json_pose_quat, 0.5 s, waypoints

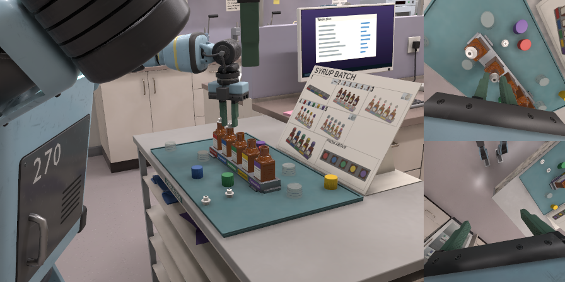R 425 -75 401, 0 0 -100, 0 100 0, 110. L 361 534 133, 0 0 -100, 91 -42 0, 23. Base. Camera 424 -631 457, -10 95 -31, 100 9 -5
{"right": {"position": [0.425, -0.075, 0.401], "rotation": [0.000, 0.000, 1.000, 0.000], "gripper": 0.110}, "left": {"position": [0.361, 0.534, 0.133], "rotation": [0.001, -0.842, -0.539, -0.003], "gripper": 0.023}, "base": [0.000, 0.000, 0.000]}

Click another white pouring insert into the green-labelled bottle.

{"left": {"position": [0.388, 0.566, 0.143], "rotation": [0.000, -0.907, -0.422, -0.003], "gripper": 0.026}}
